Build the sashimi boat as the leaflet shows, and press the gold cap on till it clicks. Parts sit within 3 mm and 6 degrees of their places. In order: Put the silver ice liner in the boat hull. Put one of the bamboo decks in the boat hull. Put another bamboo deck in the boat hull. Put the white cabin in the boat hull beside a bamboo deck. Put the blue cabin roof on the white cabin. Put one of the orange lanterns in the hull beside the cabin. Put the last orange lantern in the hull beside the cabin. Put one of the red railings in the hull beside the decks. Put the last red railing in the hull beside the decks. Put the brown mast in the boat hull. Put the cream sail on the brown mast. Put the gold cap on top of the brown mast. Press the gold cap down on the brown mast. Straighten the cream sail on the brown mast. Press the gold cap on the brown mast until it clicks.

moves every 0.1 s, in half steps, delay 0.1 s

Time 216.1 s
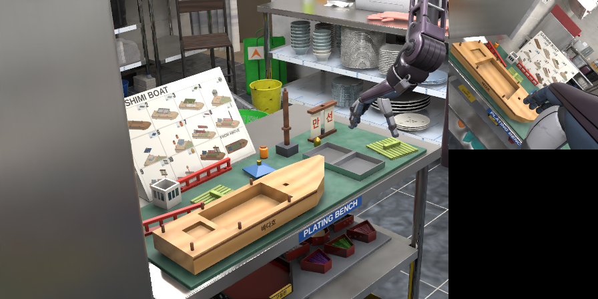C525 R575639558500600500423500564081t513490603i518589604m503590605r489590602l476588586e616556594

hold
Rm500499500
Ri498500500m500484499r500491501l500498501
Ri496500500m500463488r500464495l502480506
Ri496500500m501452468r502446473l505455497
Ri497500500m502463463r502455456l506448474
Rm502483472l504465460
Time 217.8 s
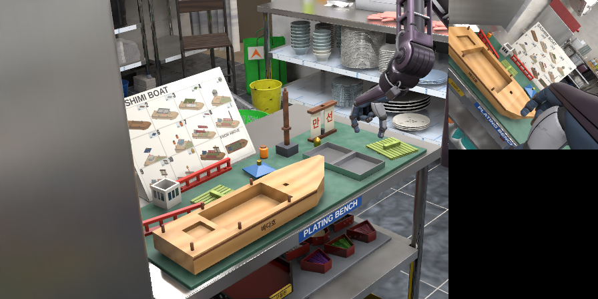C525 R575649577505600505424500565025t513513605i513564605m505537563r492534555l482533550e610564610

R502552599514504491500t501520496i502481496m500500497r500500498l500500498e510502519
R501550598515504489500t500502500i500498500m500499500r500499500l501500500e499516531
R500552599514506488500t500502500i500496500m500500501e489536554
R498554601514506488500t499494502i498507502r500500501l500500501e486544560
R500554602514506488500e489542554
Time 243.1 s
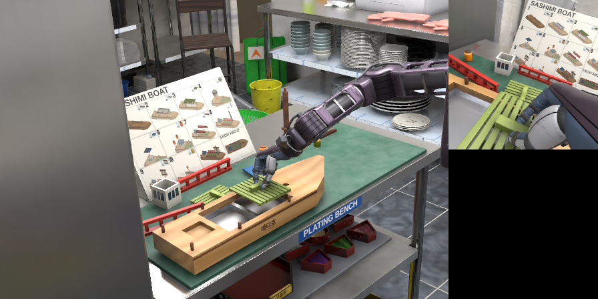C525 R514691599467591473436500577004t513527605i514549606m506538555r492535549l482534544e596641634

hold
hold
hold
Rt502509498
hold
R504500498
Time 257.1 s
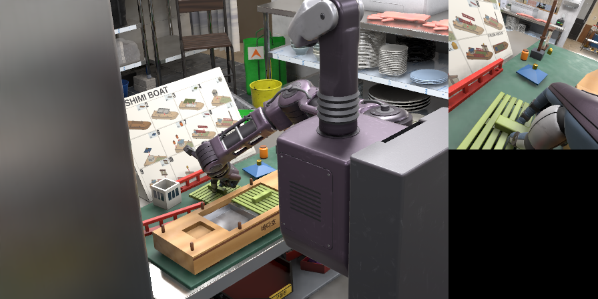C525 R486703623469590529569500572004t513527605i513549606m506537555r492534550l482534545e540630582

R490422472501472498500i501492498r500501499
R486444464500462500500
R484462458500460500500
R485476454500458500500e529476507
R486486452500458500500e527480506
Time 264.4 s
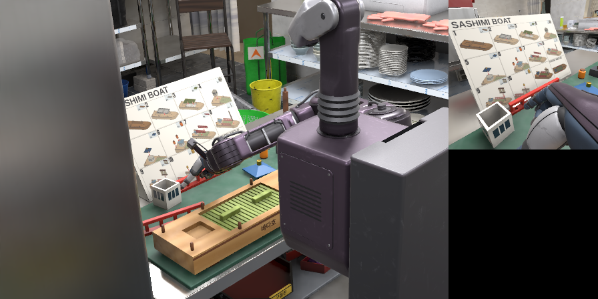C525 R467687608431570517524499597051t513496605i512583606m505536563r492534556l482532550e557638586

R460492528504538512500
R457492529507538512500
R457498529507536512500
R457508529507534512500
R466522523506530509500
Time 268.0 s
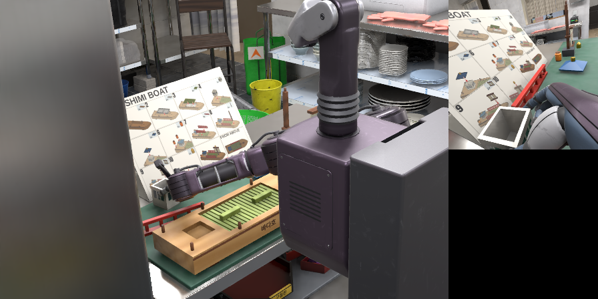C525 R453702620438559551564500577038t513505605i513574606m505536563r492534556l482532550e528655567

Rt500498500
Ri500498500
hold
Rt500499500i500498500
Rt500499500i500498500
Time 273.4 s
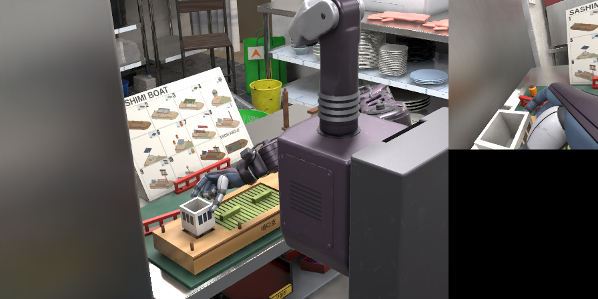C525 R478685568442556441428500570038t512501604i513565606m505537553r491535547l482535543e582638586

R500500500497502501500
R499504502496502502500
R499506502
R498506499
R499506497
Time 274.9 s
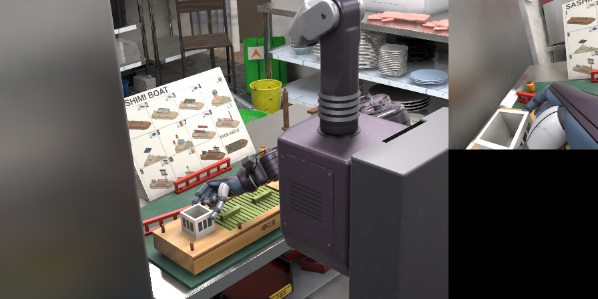C525 R478690568441555441430501571038t514501605i513565606m505537553r491536547l482535543e583643585

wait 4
Rt500504500i500495499
Rt500499500i500499500
Rt500498500i500502500
Rt500496500i500504500
Rt500492499i500515500m500499502r500500501l500500501
Ri500515499m500500505r500497503l500498504
Rt499498500i500511499m500499506r500498505l500499503
Rt499505501i500503500m500499506r500499503l501499505
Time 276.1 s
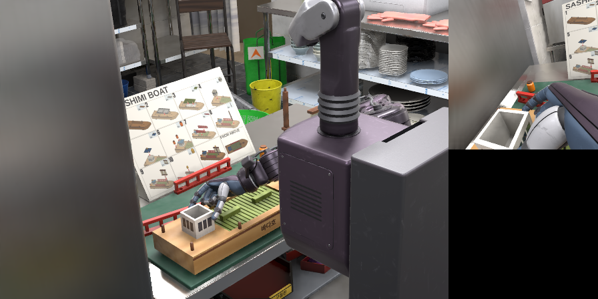C525 R478690568441555441430501571052t513492604i513578606m505537555r491535548l482534544e583644585

Rm500500505r500500502
Rr500501503l501499503
R498488499l500499502
R498468499m500500501r500500503l500500502
R506458513502504501500e509460508
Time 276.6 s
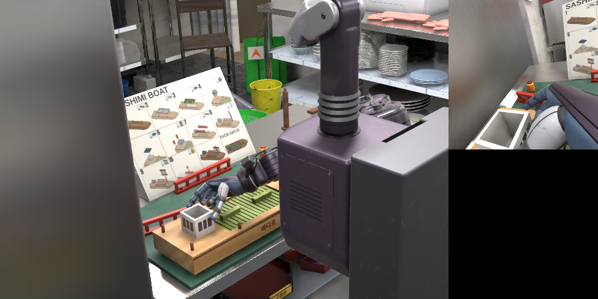C525 R478689568441555441430501571049t513497605i513581606m505537562r491535553l482533549e583643585

R518466541503512499500e524464504
R531482569501522498500e535478497
R539496586502530497500r500500501
R540506589502532497500
R538508588502534497500
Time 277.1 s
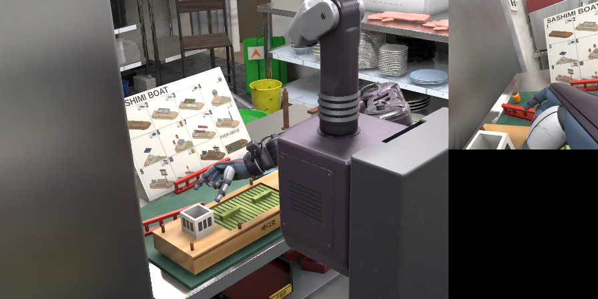C525 R484683583433556451441500581049t512497605i513581606m505536562r492534555l482533550e590637585

R536510586502536497500
R536508584502538497500
R535508581502538497500
R535508578502538497500e513504494
R535508578502538497500
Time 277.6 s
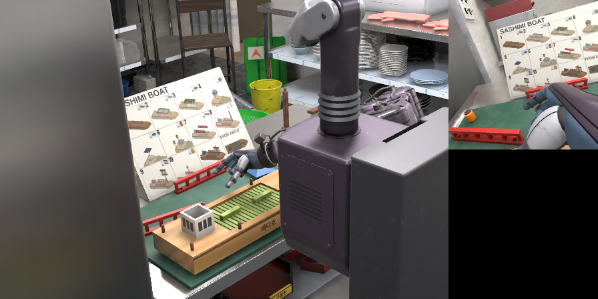C525 R492686604423559474468500595049t512497605i513581606m505536562r492534556l482533550e596639583

R532506574502538497500
R532508574502538494500
R531506576502538494500
R531508576501538496500
R532508579501538496500e485504504
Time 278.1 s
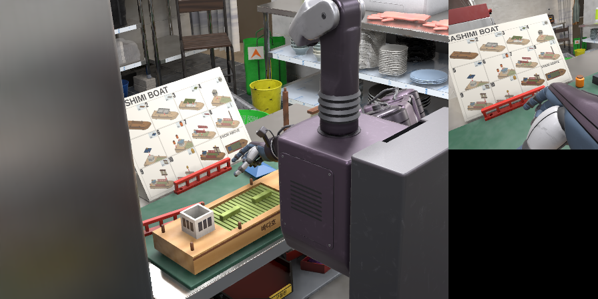C525 R500688624421562499499500600049t512497605i513581606m505536562r492534556l482533550e596640582

R533508580499538497500e481500507
R534506583501538496500
R535508585501536496500
R533508587501534496500
R533512584499532497500
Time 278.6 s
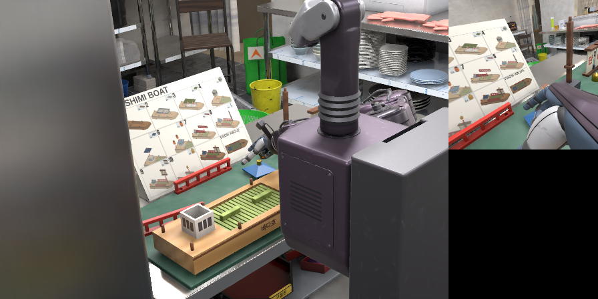C525 R508690643426564521527500596049t512497605i513581606m505536562r492534556l482533550e592641584

R531516573499528497500
R524520557499520497500
R517526540499512497500
R509522523501508498500e478506500
R504512508
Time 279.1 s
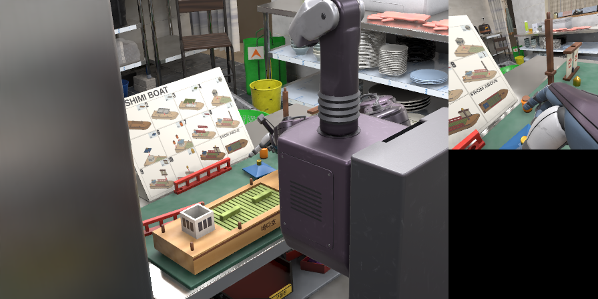C525 R515695660433566534545500589049t512497605i513581606m505536562r492534556l482533550e583644585

hold
R499498497500500500500
hold
hold
hold
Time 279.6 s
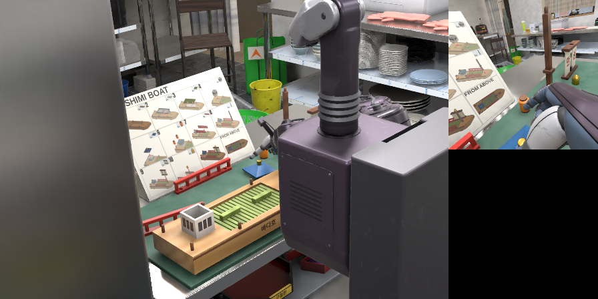C525 R516696662433566535547500588049t512497605i513581606m505536562r492534556l482533550e582644585

hold
R499496497
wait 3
R501506498t500510500i500489500
R502516497
R501524496t500510499i500490499
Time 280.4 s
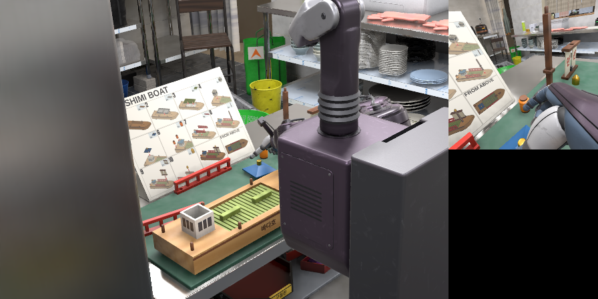C525 R516697662433566535547500588042t512502605i513575606m505536562r492534556l482533550e582644585

R499526497t500508499i500491499
R499524497t500509500i500490500
R499520497t500510500i500495500
R501516498t500503500i500496500
R501512498t500503500i500498500
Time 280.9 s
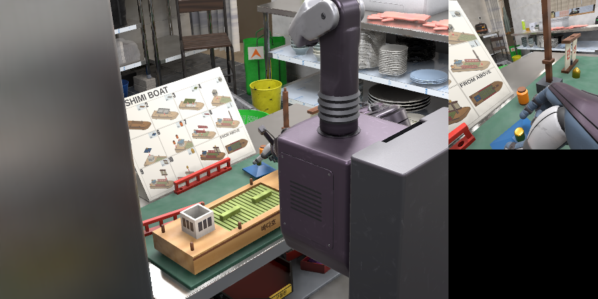C525 R516703662433566535547500588021t512516605i513563605m505536562r492534556l482533550e580648584

R499510497i500497500
R499510497t501506499i501493499m500500498r500500498l500500498
Rt500502500i500498500m500501500r500499500l501500500
Rt500507499i500494499m500500499r500500499l500500499
Rt499499500i499503500m500500501r500500501l500500501
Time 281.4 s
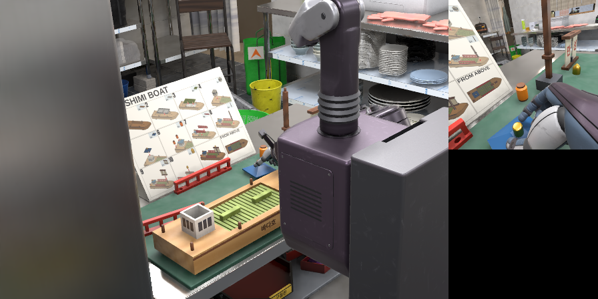C525 R516706662433566535547500588015t513520604i513557605m505537561r492534555l482533550e578650584

Rt500499500
Ri500504501
R499498497t500504500i500497500
Ri500496500
Ri500495500
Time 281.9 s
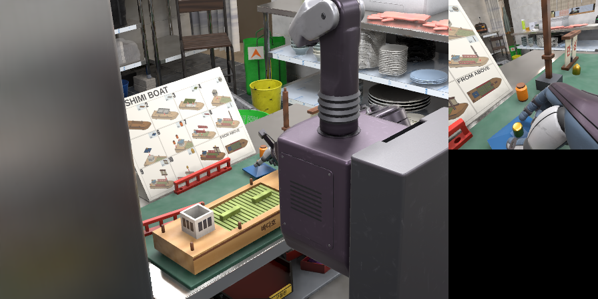C525 R516706662433566535547500588012t513522604i513557605m505536562r492534555l482533550e579650584

Rt500504500i500496500
Ri500496500
Rt500503500i500495500
Rt500503500i500496500
Rt500503500i501496500
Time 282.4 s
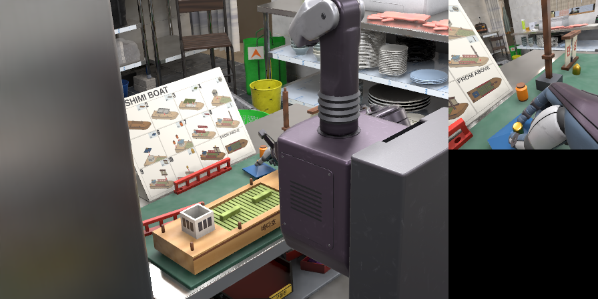C525 R516706662433566535547500588005t513526604i513552605m505536562r492534555l482533550e579650584

Rt500503500i501495500
Rt500502499i500496499
Rt501507498i501492497m500500498r500500498l501500498
Rm500500497
Rt501509498i501492498r500500497
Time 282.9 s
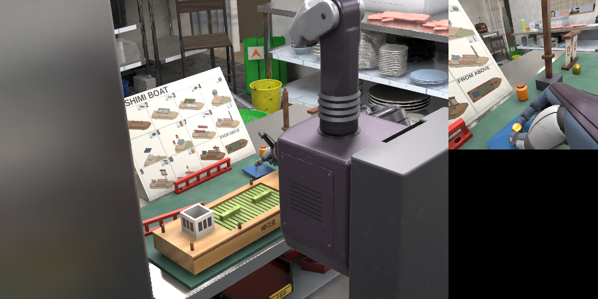C525 R516706662433566535547500588003t513527604i513549605m505537561r492534555l482533549e579650584

Ri501493498m500500497l501500498
Rm500500497r500500498
Ri501492497r500500498l500500498
hold
R499494497m500500497r500500498l500500498
R499476497
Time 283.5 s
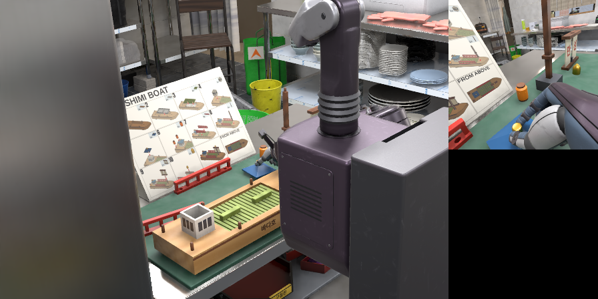C525 R516706662433566535547500588003t513528604i513549605m506537557r492534551l482533546e579650584

R497456493500498500500r500500498l500501498
R475452476500492500500
R449458457500484500500e508476506
R428470438500476500500e498482506
R424476430500470500500m500501499r500501499l500501499e497486505
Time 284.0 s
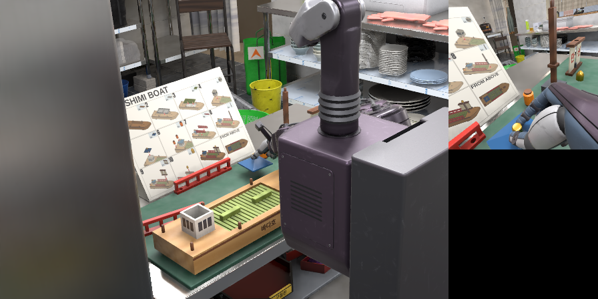C525 R510697657431566531541500591003t513528604i513549605m506537554r492534549l482534544e581645585

R428480424500466500500e501490503
R433478420500464500500e503488502
R443474416500464500500e508486503
R451472415500464500500r500501499e513484502
R465472407499464502500e523482501
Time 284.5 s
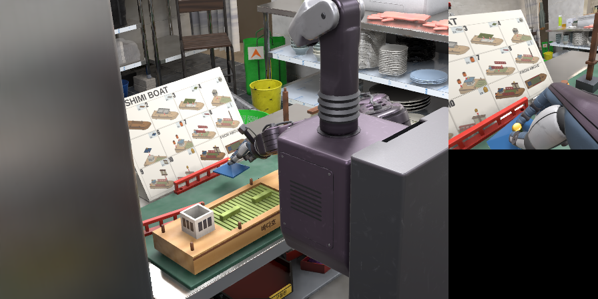C525 R493692638426566511514500599003t513528604i513549605m506538554r492535548l482535543e582642586

R480474400499464502500
R497476397500468500500
R504478397500470500500
R512482407500476500500
R512486424500482500500
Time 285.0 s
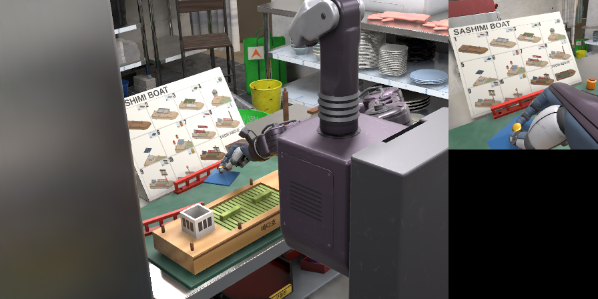C525 R490686614425566490487500599003t513528604i513549605m506538553r492535547l482535543e591639585

R508490455
R503496481
hold
hold
hold
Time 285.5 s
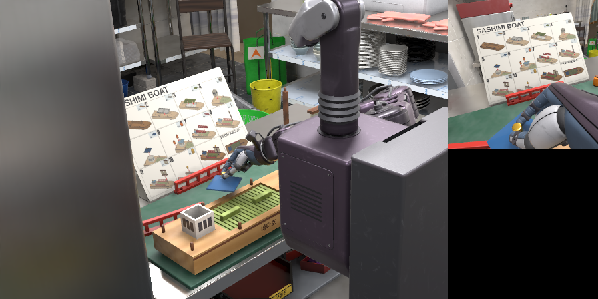C525 R492685606426566486481500598003t513528604i513549605m506538553r492535547l482535543e593638584

hold
hold
hold
R498500499
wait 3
B500497502
B501489509
B503478520
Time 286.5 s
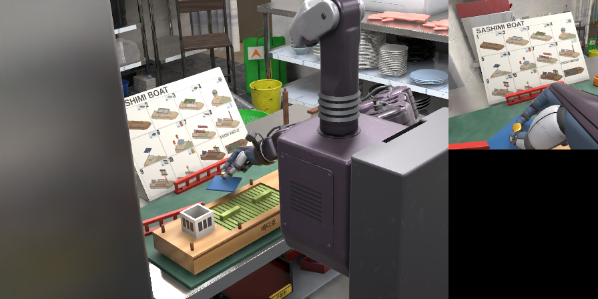C525 R492685606426566486481500598003t513528604i513549605m506538553r492535547l482535543e593638584

B505466531
B507456539
B508449545
B509444550
B510441553
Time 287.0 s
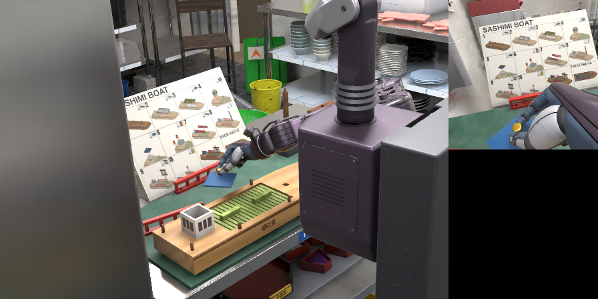C525 R488685614428566477469500595003t513528604i513549605m506538553r492535547l482535543e591638608

B510442553
B509445550
B508450545
B506458538
B505468528
